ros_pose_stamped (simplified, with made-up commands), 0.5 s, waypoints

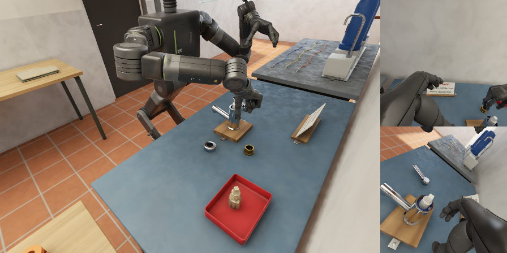R 513 -172 139, 0 1 -100, 9 100 1, 50, tips 15 14 124, 24 79 125, 7 79 125, -10 40 66, -21 39 58. L 422 126 322, 21 -71 -67, -98 -18 -11, 96, tips 15 12 123, 21 -106 124, 4 -106 125, -13 -107 122, -28 -104 102. Base. Camera 762 -755 546, -54 59 -60, 77 64 -7
right_pose: {position: {x: 0.5126, y: -0.1717, z: 0.1395}, orientation: {x: 0.046, y: 0.999, z: 0.007, w: 0.002}}
right_gripper: {position: 0.0502}
right_thumb: {thumb_x: 0.0150, thumb_y: 0.0139, thumb_z: 0.1240}
right_index: {index_x: 0.0241, index_y: 0.0789, index_z: 0.1254}
right_middle: {middle_x: 0.0067, middle_y: 0.0791, middle_z: 0.1254}
right_ring: {ring_x: -0.0096, ring_y: 0.0401, ring_z: 0.0656}
right_little: {little_x: -0.0213, little_y: 0.0388, little_z: 0.0584}
left_pose: {position: {x: 0.4216, y: 0.1259, z: 0.3217}, orientation: {x: 0.689, y: -0.600, z: 0.342, w: 0.218}}
left_gripper: {position: 0.0960}
left_thumb: {thumb_x: 0.0150, thumb_y: 0.0120, thumb_z: 0.1231}
left_index: {index_x: 0.0211, index_y: -0.1057, index_z: 0.1242}
left_middle: {middle_x: 0.0040, middle_y: -0.1062, middle_z: 0.1253}
left_ring: {ring_x: -0.0126, ring_y: -0.1069, ring_z: 0.1215}
left_little: {little_x: -0.0281, little_y: -0.1044, little_z: 0.1022}
base: {forward: 0.0000, left: 0.0000, turn_left: 0.000}

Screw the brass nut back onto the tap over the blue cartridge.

right_pose: {position: {x: 0.5721, y: -0.2180, z: 0.0690}, orientation: {x: 0.138, y: 0.990, z: 0.001, w: 0.000}}
right_gripper: {position: 0.0499}
right_index: {index_x: 0.0241, index_y: 0.0790, index_z: 0.1254}
right_middle: {middle_x: 0.0066, middle_y: 0.0786, middle_z: 0.1252}
right_ring: {ring_x: -0.0097, ring_y: 0.0399, ring_z: 0.0649}
right_little: {little_x: -0.0214, little_y: 0.0389, little_z: 0.0594}
left_pose: {position: {x: 0.4218, y: 0.1260, z: 0.3215}, orientation: {x: 0.689, y: -0.601, z: 0.342, w: 0.218}}
base: {forward: -0.0001, left: -0.0001, turn_left: 0.000}
